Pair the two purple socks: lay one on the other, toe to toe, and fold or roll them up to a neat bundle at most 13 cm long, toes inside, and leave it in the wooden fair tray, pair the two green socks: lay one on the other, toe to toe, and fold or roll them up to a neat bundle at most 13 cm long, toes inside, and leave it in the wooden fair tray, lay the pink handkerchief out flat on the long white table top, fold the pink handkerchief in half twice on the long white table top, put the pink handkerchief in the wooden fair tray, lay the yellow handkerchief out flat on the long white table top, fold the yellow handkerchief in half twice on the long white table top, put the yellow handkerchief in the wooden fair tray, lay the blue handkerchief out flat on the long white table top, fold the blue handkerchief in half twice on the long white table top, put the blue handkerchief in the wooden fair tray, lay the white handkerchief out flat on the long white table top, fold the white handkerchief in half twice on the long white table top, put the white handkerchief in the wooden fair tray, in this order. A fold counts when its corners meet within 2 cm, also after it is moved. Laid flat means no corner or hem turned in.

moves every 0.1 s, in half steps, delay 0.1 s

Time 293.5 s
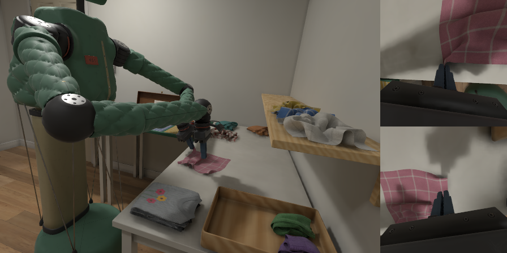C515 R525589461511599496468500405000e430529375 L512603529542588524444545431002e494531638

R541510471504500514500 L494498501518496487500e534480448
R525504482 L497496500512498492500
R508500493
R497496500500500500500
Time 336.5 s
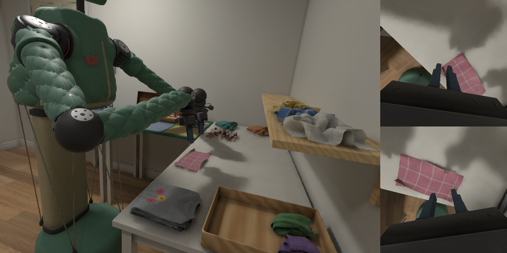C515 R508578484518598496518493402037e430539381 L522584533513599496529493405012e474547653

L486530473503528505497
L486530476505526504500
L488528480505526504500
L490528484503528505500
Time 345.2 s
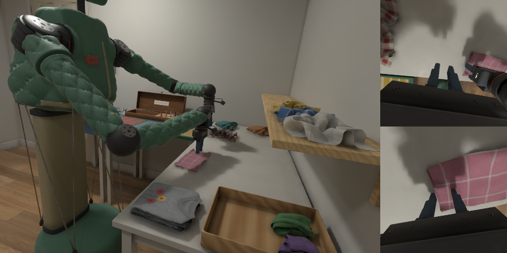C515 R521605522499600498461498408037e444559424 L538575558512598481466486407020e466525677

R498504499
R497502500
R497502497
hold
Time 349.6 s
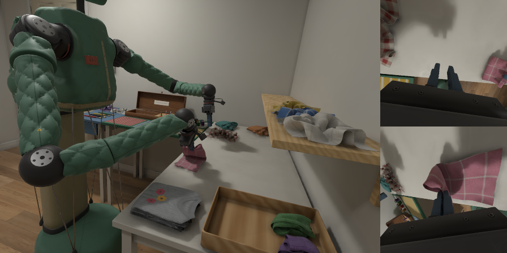C515 R510591490524579557469562428003e396570382 L537575558512598481466486407020e466525677

R483532461524500489500
R489524473516500493500
hold
hold
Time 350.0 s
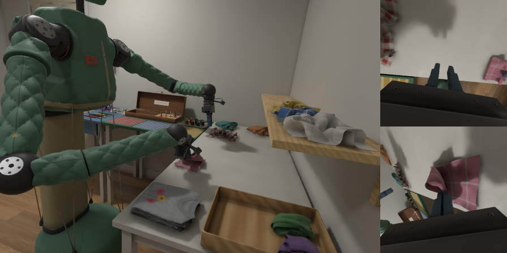C515 R507597484528568568474573437003e385573380 L537575558512598481466486407020e466525677

hold
hold
hold
R493506487504500498500
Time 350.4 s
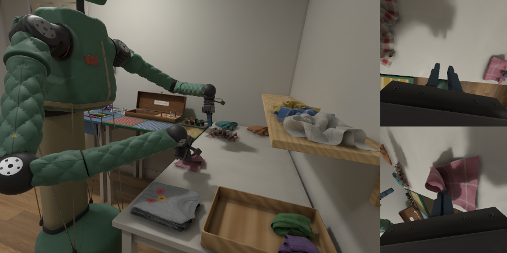C515 R507597484528568567473573437003e385573380 L538575558512598481466486407020e466525677

R489514478511500496500
R489518476514500496500
R491514480512500494500
R494508485512500494500
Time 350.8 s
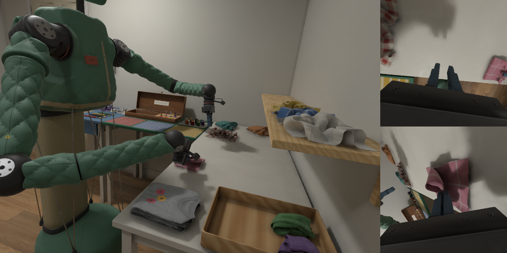C515 R506600480530563572475578442003e379574379 L537575558512598481466486407020e466525677

R496504489511500493510
R498500493507500495507
R497498497
hold
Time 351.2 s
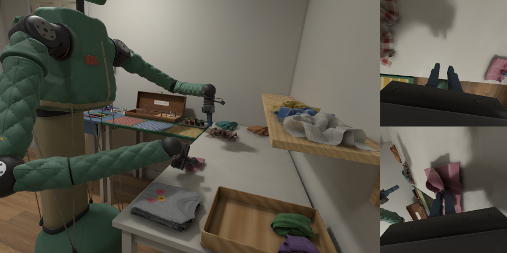C515 R505601478532557575478582447012e376575379 L538575558512598481466486407020e466525677

hold
hold
R497498500500500500511
hold
R498496499
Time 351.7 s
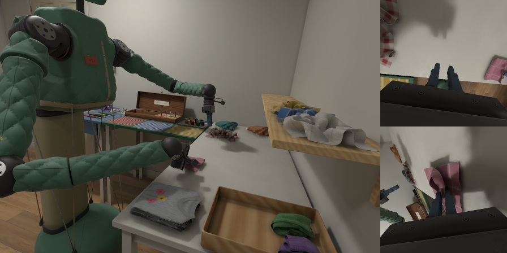C515 R505601478532557575478582447011e376576379 L538575558512598481466486407020e466525677

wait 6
R497498500
hold
R497498500
R497498500
hold
hold
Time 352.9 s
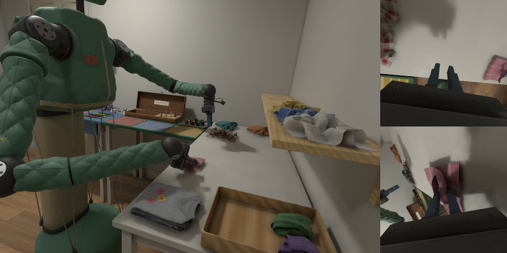C515 R505601479532558575478582447020e376576379 L538575558512598481466486407020e466525677

R496496492
R493496484
R491494480
R489490481502498501500
R491488482
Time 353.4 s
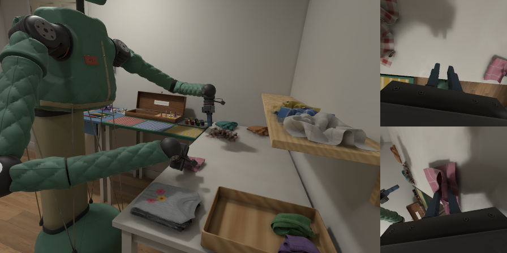C515 R504601476532557575478582447020e374574377 L538575558512598481466486407020e466525677

R491486480499500502500
R488474477486500504500
R489460473474500510500
R487448474469500513500
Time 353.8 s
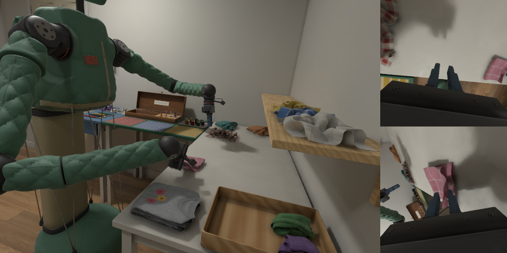C515 R502597471530563572476578442020e375569372 L538575558512598481466486407020e466525677

R489444478466500514500
R493450484464498510500
R496460489463498504500
R498468493463498501500
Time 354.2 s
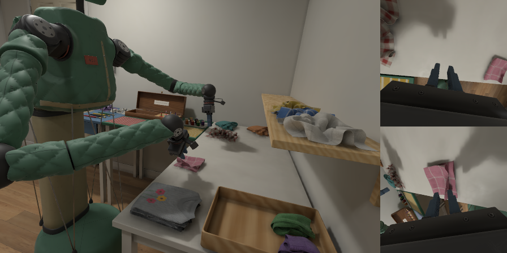C515 R501588468524579557471561427020e383561368 L538575558512598481466486407020e466525677

R498468496463498501500
R500470497462498503500
R498476499462498503500
R502480501463500501500
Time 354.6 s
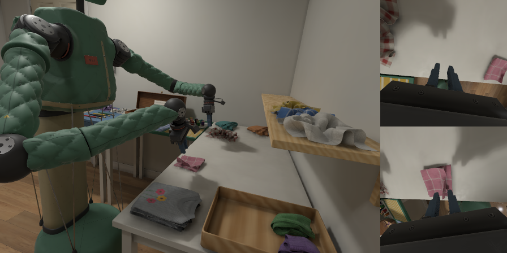C515 R501581467522593531471536411020e398553368 L538575558512598481466486407020e466525677

R502482507466500501500
R502488504479498501500
R499494502
R497498497497500500500
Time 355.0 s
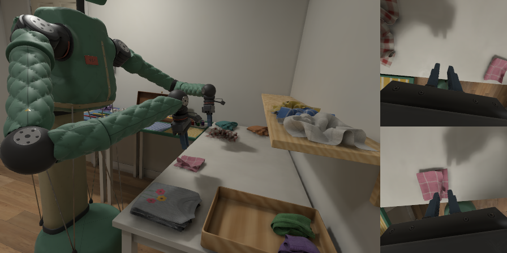C515 R502579468522597512471518406020e406550370 L538575558512598481466486407020e466525677

hold
hold
R501498511499484502500
R506500525496470502503
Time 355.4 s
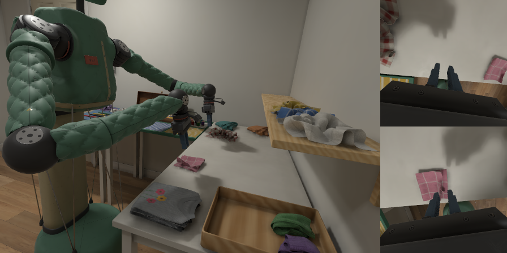C515 R502579468521597511472517405020e407550371 L537575558512598481466486407020e466525677

R506500531493462502500
R503502528493462502504
R503502525495462503500
R502504522495464503500
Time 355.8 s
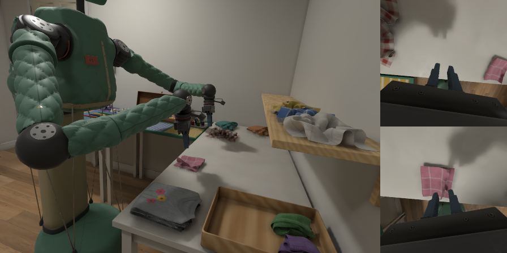C515 R503580474516598512498512401024e414547374 L538576559512598481466486407020e466525677

R501506521493462502500
R501508518493464502503
R500508516493464502500
R500508516495462503500
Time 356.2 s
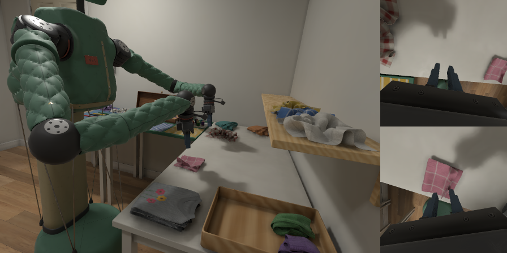C515 R504582478511599510525507403027e420545376 L538575558512598481466486407020e466525677

R499512514495462503500
R498512512493462502503
R497512510493462502500
R497514507495462503500
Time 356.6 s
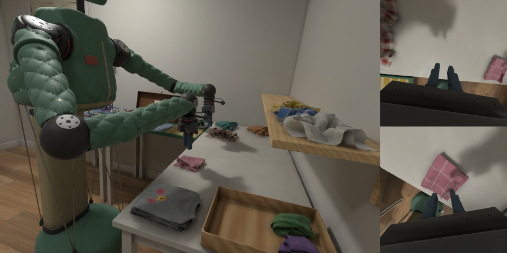C515 R505584481506600508551504414030e424542378 L538575558512598481466486407020e466525677

R495516506495464503500
R496514505493464502500
R496516505493464502500
R496516502493462502504
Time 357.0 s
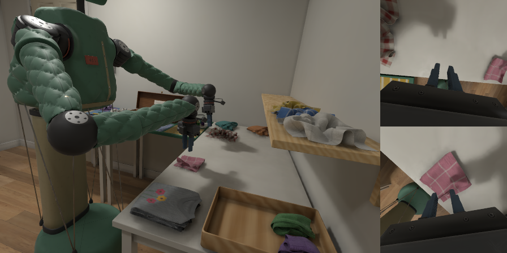C515 R504588483502600505569502428030e427540379 L538575558512598481466486407020e466525677

R494518501493462502500
R493518499496464502500
R491526498497472500500
R491532495499480502500
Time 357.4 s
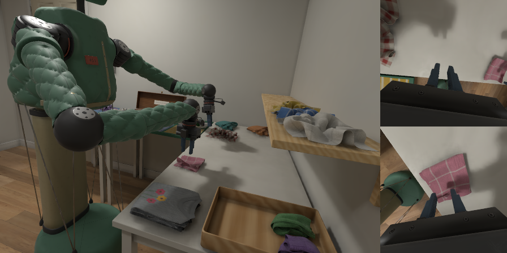C515 R504593483500600501587500451034e430538380 L538575558512598481466486407020e466525677

R491536492500486500500
R490536490500488500500
R490528487500492500500
R491518485
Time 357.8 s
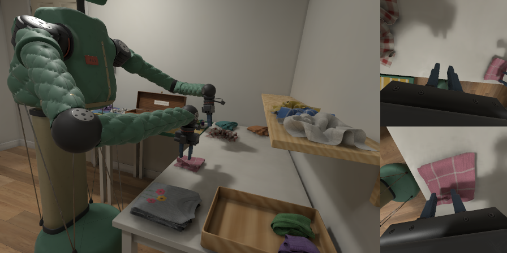C515 R502601482499600500592501461034e428540379 L538575558512598481466486407020e466525677

R491510482
R491508482
R493506484
R494504485
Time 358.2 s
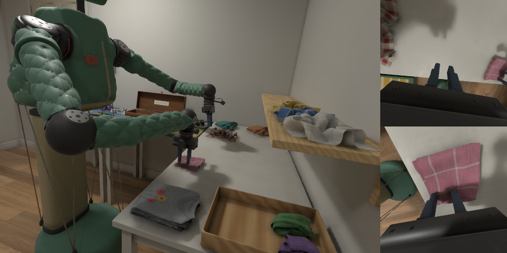C515 R501604478499600500592501462034e425540377 L538575558512598481466486407020e466525677

R493504487
R494502488
R495500493
R497498497
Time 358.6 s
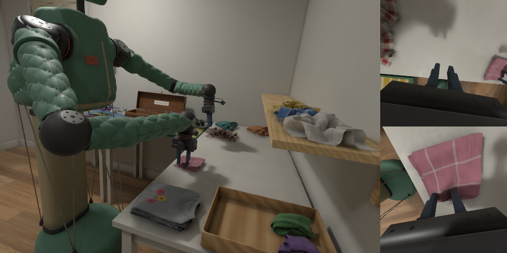C515 R500605476499600500592501461034e424540376 L538575558512598481466486407020e466525677

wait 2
R498498499
R498500499
R498502499
R497504500
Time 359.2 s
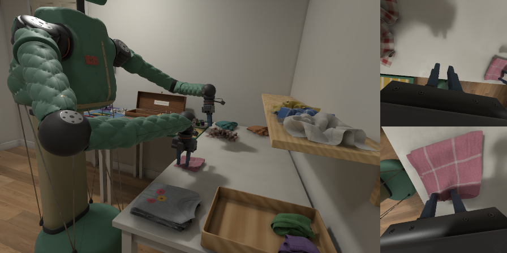C515 R500605476499600500592501461034e423540376 L538575558512598481466486407020e466525677

hold
R498502499
R497502497
R496502499
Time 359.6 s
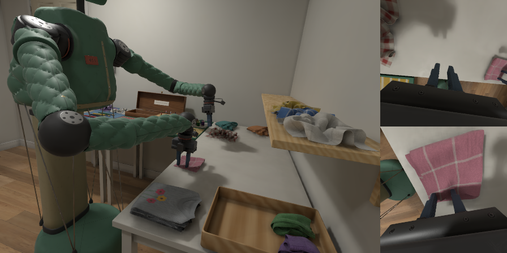C515 R500606476499600500592501461034e423540376 L537575558512598481466486407020e466525677

hold
hold
R498480499
R497464500
R498456499
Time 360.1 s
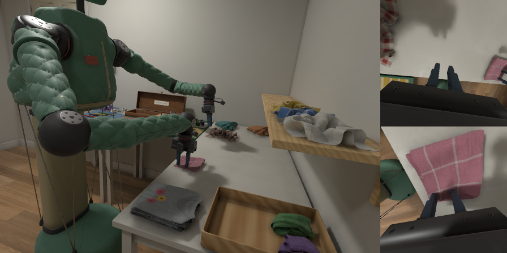C515 R500605476499600500592501461034e424540376 L538575558512598481466486407020e466525677

R497460500500502500500
R497466500501514498500
R499472502503528497500
R500476500501536496500
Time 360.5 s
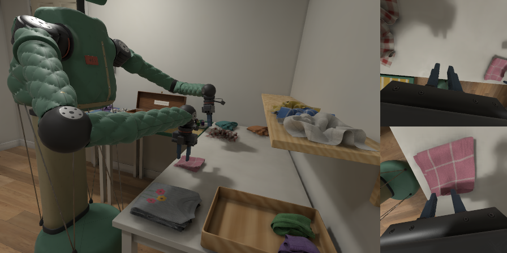C515 R500597476500600500591500458034e424537375 L538575558512598481466486407020e466525677

R503474503501538496500
R503476505503536497500
R503478505503536497500
R502480507501536496500
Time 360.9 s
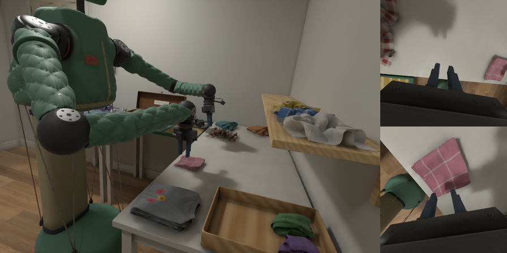C515 R501592477503600501574499433034e423539375 L538575558512598481466486407020e466525677

R504480508501536496500
R507480511502536494500
R507480511504536495500
R507480511503536497500
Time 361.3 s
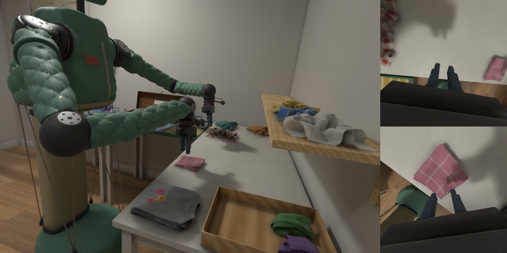C515 R502588479507600501554498416034e424542377 L538575558512598481466486407020e466525677

R510484510501536496500
R510486513501536496500
R509486515503534497503
R510488516503536497500
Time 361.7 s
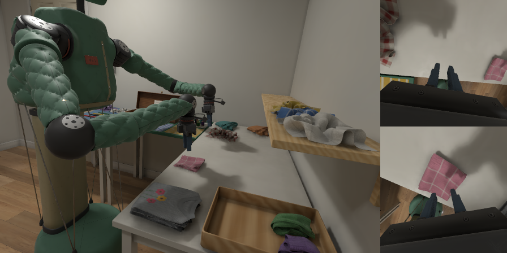C515 R504586481509600501533498406034e425544380 L538575558512598481466486407020e466525677

R513488516501536496500
R512490517501536496500
R512492517501536496500
R513494518501536496500
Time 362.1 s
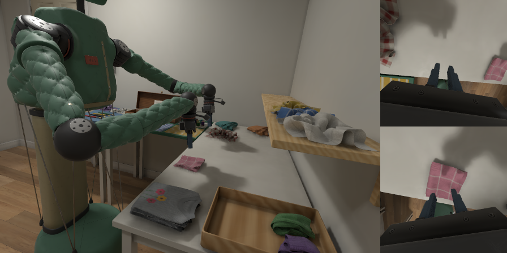C515 R507583485511599499508498400037e427547385 L538575558512598481466486407020e466525677

R513494518501534496500
R507496511503522497500
hold
hold
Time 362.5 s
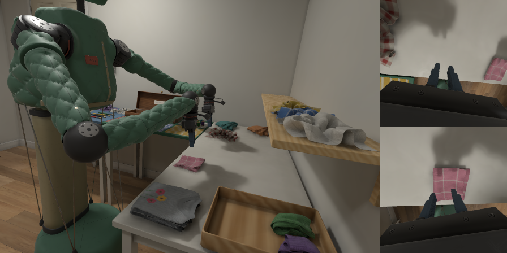C515 R510583488513599498485500401037e429551389 L538575558512598481466486407020e466525677

R497496500
hold
hold
R513520472500506503490
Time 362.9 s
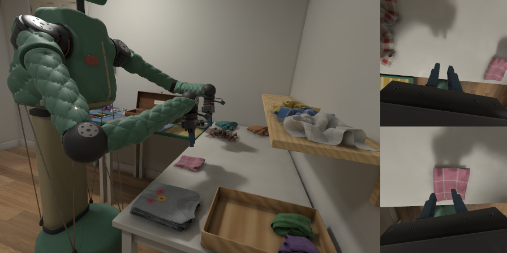C515 R510583488514599498485500401037e429551390 L537575558512598481466486407020e466525677

R527542445502512507481
R529550436502516510500
R525546443502516510490
R517540457502516510500
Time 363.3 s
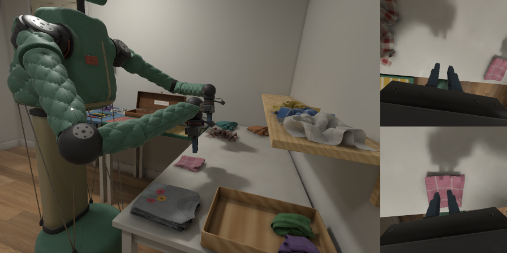C515 R515592478508600498476500403009e425552387 L538575558512598481466486407020e466525677

R509532469501514508500
R502528478501512506500
R497524485502510504500
R494522488502510504500
